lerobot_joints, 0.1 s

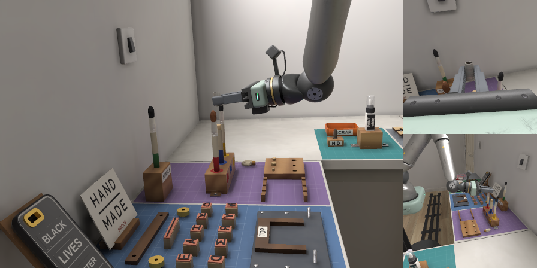R joints 3 37 -33 129 -23 -71 26, 591 -237 209, 98 -16 -14, -17 -99 -1, 16. Torso joints 518. Base. Camera 442 718 374, 20 -95 -25, -98 -19 -7
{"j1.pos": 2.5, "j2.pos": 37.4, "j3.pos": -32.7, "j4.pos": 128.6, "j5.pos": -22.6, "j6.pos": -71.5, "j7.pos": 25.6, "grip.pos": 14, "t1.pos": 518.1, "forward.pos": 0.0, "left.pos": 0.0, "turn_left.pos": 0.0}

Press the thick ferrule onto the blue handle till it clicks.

{"j1.pos": 6.6, "j2.pos": 47.1, "j3.pos": -29.2, "j4.pos": 125.7, "j5.pos": -17.8, "j6.pos": -86.7, "j7.pos": 23.5, "grip.pos": 0, "t1.pos": 518.1, "forward.pos": 0.0, "left.pos": -0.1, "turn_left.pos": 0.0}
